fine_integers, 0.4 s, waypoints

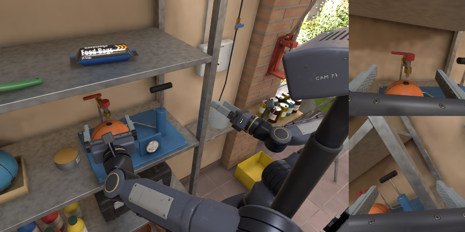R 337 -120 1211, 96 25 13, 29 -85 -44, 110. L 409 279 1231, 98 -18 6, -18 -98 4, 110. Camera -113 394 1650, 66 -45 -60, -54 -84 4
33732,-12012,121137,-17679,1808,-19028,11000,40899,27912,123058,20517,-1373,21606,11000

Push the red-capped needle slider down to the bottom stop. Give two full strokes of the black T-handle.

34334,-3308,124661,-17571,3488,-19159,11000,43203,27684,123226,19863,-2598,21646,11000
